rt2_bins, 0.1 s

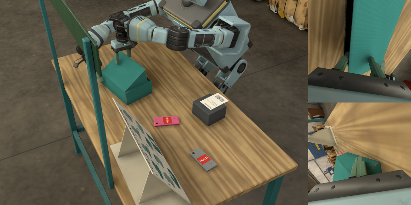R 672 -49 44, -1 82 -58, 1 -58 -82, 0. L 547 -22 135, 9 0 -100, 100 0 9, 58. Base. Camera 1251 1407 1172, -40 -65 -64, -84 55 -3

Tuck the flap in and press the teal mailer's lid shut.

0 128 128 128 128 128 128 255 126 128 123 128 118 128 123 128 128 128
